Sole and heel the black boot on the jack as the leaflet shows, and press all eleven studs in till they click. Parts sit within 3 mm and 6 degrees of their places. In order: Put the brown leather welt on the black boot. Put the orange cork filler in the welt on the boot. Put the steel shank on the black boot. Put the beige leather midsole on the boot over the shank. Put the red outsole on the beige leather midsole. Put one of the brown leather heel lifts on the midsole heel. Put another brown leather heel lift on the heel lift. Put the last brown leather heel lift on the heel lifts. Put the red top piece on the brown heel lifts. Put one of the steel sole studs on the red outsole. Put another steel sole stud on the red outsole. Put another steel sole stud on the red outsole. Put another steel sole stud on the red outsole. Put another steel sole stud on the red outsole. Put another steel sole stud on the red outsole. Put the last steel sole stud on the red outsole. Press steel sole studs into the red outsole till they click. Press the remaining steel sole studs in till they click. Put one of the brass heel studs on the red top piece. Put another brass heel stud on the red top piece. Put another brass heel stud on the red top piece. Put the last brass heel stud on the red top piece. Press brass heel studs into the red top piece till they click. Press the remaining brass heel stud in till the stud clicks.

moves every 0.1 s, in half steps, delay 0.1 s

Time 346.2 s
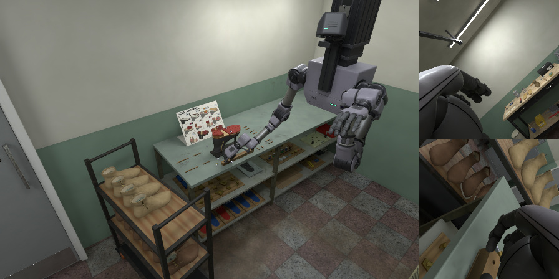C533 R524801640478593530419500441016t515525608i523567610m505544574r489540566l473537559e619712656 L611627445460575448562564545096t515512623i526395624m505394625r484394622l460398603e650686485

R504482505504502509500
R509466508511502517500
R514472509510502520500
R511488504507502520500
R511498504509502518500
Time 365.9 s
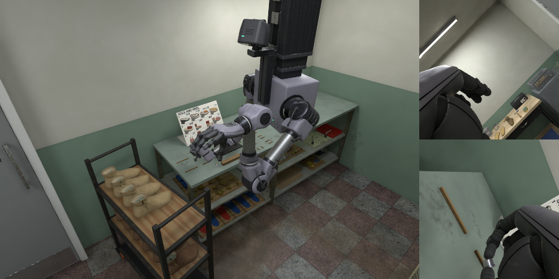C533 R464792646516589544427481566004t516532608i522557610m505544567r488541560l473539554e547715614 L493627426448575460572564527096t515512623i526395624m505394625r484394622l460398603e541686454

R521518459499510496500
R527522447499514496500
R534528429498516494500
R541534416500520493500
R543536414500520493500
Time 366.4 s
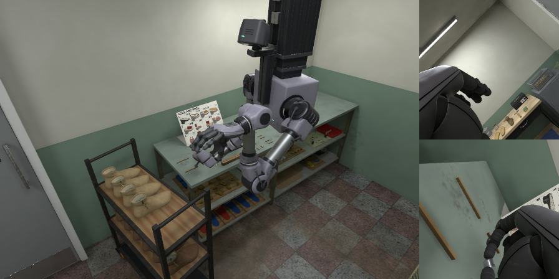C533 R471797632524588540434484573004t516532608i522557610m505544567r488541560l473539554e546716605 L493627426448575460572564527096t515512623i526395624m505394625r484394622l460398603e541686454

R539536423498520494500
R531540441498516494500
R521542464499510496500
R511534484
R506524495
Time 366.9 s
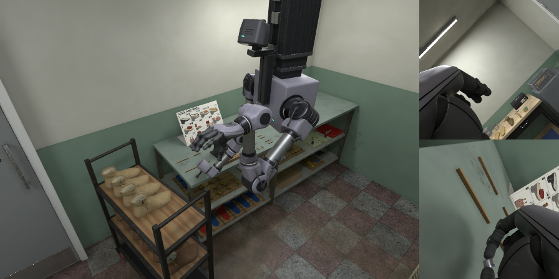C533 R480807617533587536444487582004t516532608i522557610m505544567r488541560l473539554e539715591 L493627426448575460572564527096t515512623i526395624m505394625r484394622l460398603e541686454

R502512499
R500504500
hold
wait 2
R501504502
R501508502
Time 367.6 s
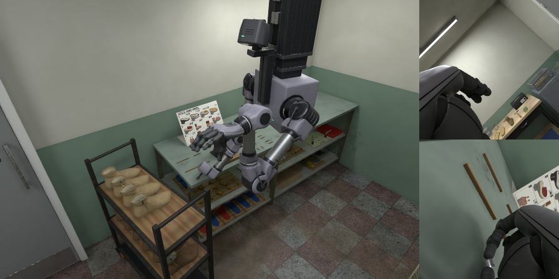C533 R480810617533587536444487582004t516532608i522557610m505544567r488541560l473539554e536714590 L493627426448575460572564527096t515512623i526395624m505394625r484394622l460398603e541686454

hold
R500500500
hold
hold
hold
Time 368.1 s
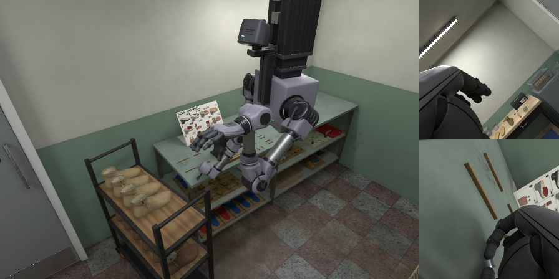C533 R480810617533587536444487582004t516532608i522557609m505544567r488541560l473539554e536714590 L493628426448575460572564527096t515512623i526395624m505394625r484394622l460398603e541686454

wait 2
Rt501502500
Rt500501500i500499500
Rt500499500i500501500
hold
Rt500499500i500501500
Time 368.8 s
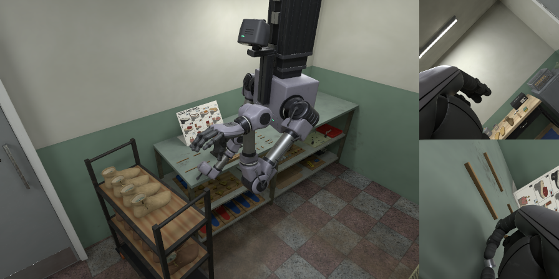C533 R480810617533587536444487582004t516532608i522557609m505544567r488541560l473539554e536714590 L493627426448575460572564527096t515512623i526395624m505394625r484394622l460398603e541686454

Rt500498500i500501500
Rt500496500i500503500
Rt500492501i501509500m500500502r500500502l500500501
Rt500490502i501509500m500499504r500499504l500499503
Rt500491501m500499505r500499504l500499504
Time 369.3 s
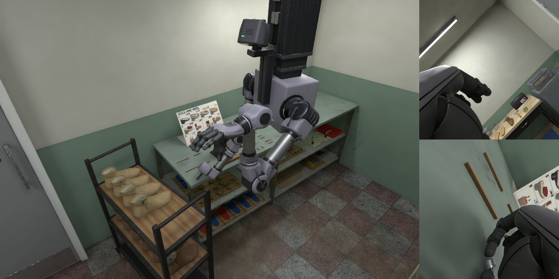C533 R480810617533587536444487582012t515527608i522563609m505544568r489541561l473539555e536714590 L493627426448575460572564527096t515512623i526395624m505394625r484394622l460398603e541686454

Rt501494500m500500504r500499503
Rm500500503r500500502l500500502
R502500499t501498500
R502494499t501499500r500500501l500500501
R500486497t501500499
